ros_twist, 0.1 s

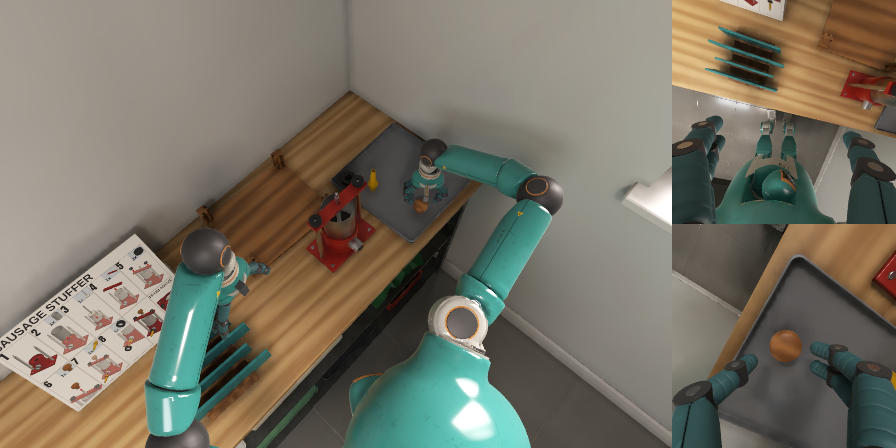R 305 -621 883, 1 -1 -100, 91 42 0, 57, tips 0 -38 145, 12 36 146, -12 36 147. L 439 -30 1227, 0 0 -100, 0 -100 0, 126, tips 0 75 145, 12 -74 147, -12 -74 147. Base. Camera 90 81 2076, 29 -36 -88, -84 -54 -6

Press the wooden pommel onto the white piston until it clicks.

right_twist: {linear: {x: 0.003, y: 0.002, z: -0.102}, angular: {x: 0.00, y: 0.00, z: 0.00}}
right_gripper: {position: 0.057}
right_thumb: {thumb_x: 0.000, thumb_y: 0.000, thumb_z: 0.000}
right_index: {index_x: 0.000, index_y: 0.000, index_z: 0.000}
right_middle: {middle_x: 0.000, middle_y: 0.000, middle_z: 0.000}
left_twist: {linear: {x: 0.000, y: 0.000, z: 0.000}, angular: {x: 0.00, y: 0.00, z: 0.00}}
left_gripper: {position: 0.126}
left_thumb: {thumb_x: 0.000, thumb_y: 0.000, thumb_z: 0.000}
left_index: {index_x: 0.000, index_y: 0.000, index_z: 0.000}
left_middle: {middle_x: 0.000, middle_y: 0.000, middle_z: 0.000}
cmd_vel: {linear: {x: 0.000, y: 0.000}, angular: {z: 0.00}}
